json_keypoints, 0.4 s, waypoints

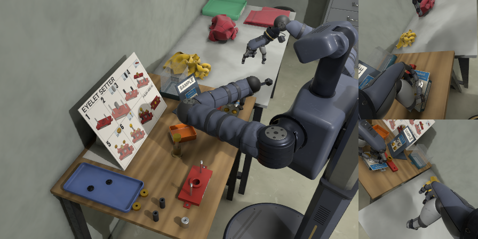R 491 -380 128, 0 0 -100, 75 66 0, 58, tips 15 -3 124, 15 96 125, 6 44 74, -10 41 66, -21 39 59. L 416 -138 33, 0 -1 -100, -90 43 -1, 10, tips 17 -29 107, 18 -63 109, 6 -45 63, -10 -43 56, -22 -41 51. Base. Camera -163 919 1004, 49 -56 -67, -75 -66 0
{"right": {"points": [490.3, -379.5, 247.5, 461.3, -405.1, 127.5, 520.0, -353.9, 127.6], "thumb": [15.2, -3.0, 124.2], "index": [14.8, 96.0, 125.2], "middle": [6.2, 43.7, 74.1], "ring": [-9.6, 40.7, 65.6], "little": [-21.0, 39.0, 59.4]}, "left": {"points": [416.0, -136.5, 153.4, 402.8, -131.4, 33.3, 429.7, -144.1, 33.5], "thumb": [17.1, -29.1, 107.1], "index": [18.5, -63.1, 108.6], "middle": [6.4, -44.6, 63.1], "ring": [-10.3, -43.0, 55.8], "little": [-22.1, -41.4, 51.2]}, "base": [0.0, 0.0, 0.000]}

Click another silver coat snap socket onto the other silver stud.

{"right": {"points": [490.3, -379.3, 247.6, 461.5, -404.8, 127.5, 519.7, -353.9, 127.6], "middle": [6.2, 43.7, 74.2], "ring": [-9.6, 40.7, 65.7], "little": [-21.6, 39.1, 58.9]}, "left": {"points": [415.8, -135.3, 142.6, 407.0, -132.2, 22.6, 425.1, -140.7, 22.7], "thumb": [17.1, -36.0, 104.1], "index": [19.6, -55.0, 104.5], "middle": [6.4, -44.7, 63.2], "ring": [-10.6, -42.5, 56.3], "little": [-21.6, -41.4, 51.6]}}
